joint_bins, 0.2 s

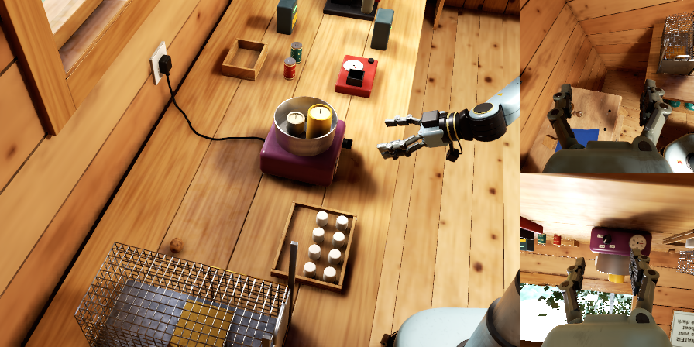R joints -55 13 137 -54 -59 74, 198 -423 93, 57 -66 -49, 70 70 -14, 73. L joints 47 15 116 28 -103 156, 598 248 461, 81 -23 -54, -47 -81 -36, 104. Torso joints 578. Camera 908 249 1011, -32 -58 -75, -88 48 0

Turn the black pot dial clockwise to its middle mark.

done
